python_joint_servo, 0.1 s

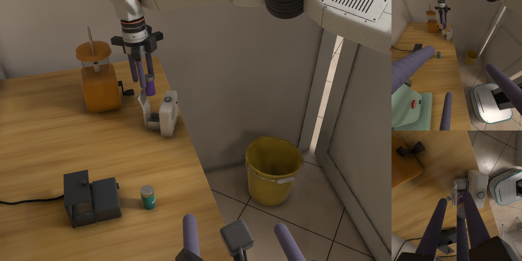R joints 110 55 42 38 94 102 14, 633 -700 156, -4 7 -100, -94 -34 1, 39. L joints 132 27 35 88 44 -72 114, 619 3 339, -18 -88 -44, -95 5 30, 116. Torso joints 750. Camera 726 248 765, -19 -73 -65, -96 27 -2
right.servo_j([1.924, 0.951, 0.725, 0.656, 1.634, 1.784, 0.236])
right.gripper.move(0.039)
left.servo_j([2.300, 0.477, 0.609, 1.536, 0.769, -1.262, 1.998])
left.gripper.move(0.116)
torso.move(0.750)

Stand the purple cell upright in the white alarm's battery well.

right.servo_j([1.902, 0.969, 0.739, 0.683, 1.645, 1.739, 0.267])
right.gripper.move(0.025)
left.servo_j([2.301, 0.478, 0.609, 1.537, 0.768, -1.262, 1.997])
